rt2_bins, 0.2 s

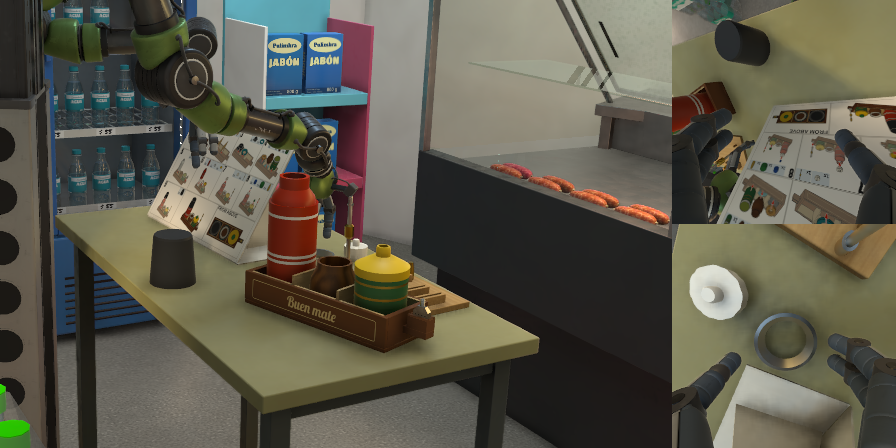R 465 107 52, 0 0 -100, -51 -86 0, 88, tips 0 -53 145, 12 52 146, -12 52 147. L 230 193 204, 9 -41 -90, -19 88 -43, 104, tips 0 61 145, 12 -60 147, -12 -60 147. Base. Camera 212 -1893 666, 14 95 -28, 99 -13 5

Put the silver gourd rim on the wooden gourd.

0 128 128 125 128 128 128 77 128 128 128 128 128 128 128 128 128 128 128 128 128 128 128 44 128 128 128 128 128 128 128 128 128 128 128 128
